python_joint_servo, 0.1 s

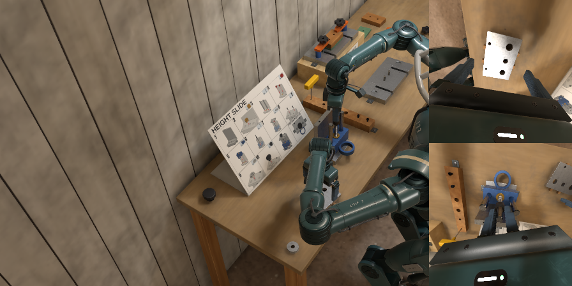R joints 105 15 -91 91 -75 93 -125, 432 -2 197, 0 -1 -100, -37 93 0, 19. L joints 87 62 -90 128 -93 89 146, 354 230 82, 0 0 -100, 99 -15 0, 108. Torso joints 332. Base. Camera -235 1193 1531, 52 -46 -72, -77 -62 -15
right.servo_j([1.841, 0.255, -1.595, 1.587, -1.307, 1.617, -2.188])
right.gripper.move(0.019)
left.servo_j([1.516, 1.090, -1.571, 2.229, -1.619, 1.547, 2.554])
left.gripper.move(0.108)
torso.move(0.332)
base.move(0.000, 0.000, 0.000)

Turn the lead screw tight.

right.servo_j([1.821, 0.255, -1.573, 1.586, -1.324, 1.632, -2.472])
right.gripper.move(0.000)
left.servo_j([1.514, 1.090, -1.572, 2.228, -1.621, 1.545, 2.554])
